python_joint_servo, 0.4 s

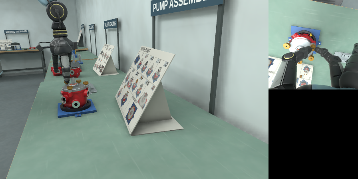R joints 38 14 23 137 -11 30 -97, 469 -123 144, 1 0 -100, -1 100 0, 8, tips 0 -17 176, 30 126 155, 0 14 177, -30 126 155. Torso joints 528. Base. Camera 378 -1063 338, 40 87 -28, 90 -42 -2
arm.servo_j([0.667, 0.242, 0.408, 2.385, -0.191, 0.531, -1.687])
arm.gripper.move(0.008)
arm.move_thumb(0.000, -0.017, 0.176)
arm.move_index(0.030, 0.126, 0.155)
arm.move_middle(0.000, 0.014, 0.177)
arm.move_ring(-0.030, 0.126, 0.155)
torso.move(0.528)
base.move(0.000, 0.000, 0.000)

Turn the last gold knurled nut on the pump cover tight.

arm.servo_j([0.514, 0.239, 0.236, 2.383, -0.108, 0.524, -0.995])
arm.gripper.move(0.009)
arm.move_thumb(0.000, -0.017, 0.177)
arm.move_index(0.030, 0.126, 0.156)
arm.move_middle(0.000, 0.015, 0.178)
arm.move_ring(-0.030, 0.125, 0.156)
